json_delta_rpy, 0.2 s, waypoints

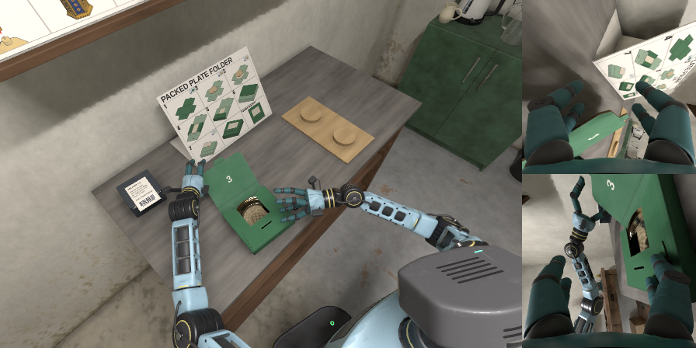R 488 -25 922, 43 88 -18, -10 -15 -98, 112, tips 18 -67 131, 19 64 132, -19 64 132, -19 -66 131. L 742 149 917, 76 -45 -47, 40 -25 88, 69, tips 19 43 131, 19 -43 131, -19 -45 131, -19 43 131. Base. Camera 146 249 1745, 48 -28 -83, -51 -86 0

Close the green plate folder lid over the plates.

{"right": {"position": {"x": 1.2, "y": 2.8, "z": -6.8}, "rotation": {"roll": 0.8, "pitch": 0.4, "yaw": 0.3}, "thumb": {"thumb_x": 0.0, "thumb_y": 0.6, "thumb_z": -0.3}, "index": {"index_x": 0.0, "index_y": 30.0, "index_z": -18.0}, "middle": {"middle_x": 0.0, "middle_y": 4.9, "middle_z": -1.8}, "ring": {"ring_x": 0.0, "ring_y": 0.2, "ring_z": -0.1}}, "left": {"position": {"x": -31.9, "y": -6.6, "z": 36.8}, "rotation": {"roll": -0.2, "pitch": 0.1, "yaw": 0.1}, "thumb": {"thumb_x": 0.0, "thumb_y": 0.1, "thumb_z": 0.0}, "index": {"index_x": 0.0, "index_y": 0.1, "index_z": 0.5}, "middle": {"middle_x": 0.0, "middle_y": 3.2, "middle_z": 1.0}, "ring": {"ring_x": 0.0, "ring_y": -0.1, "ring_z": 0.5}}}
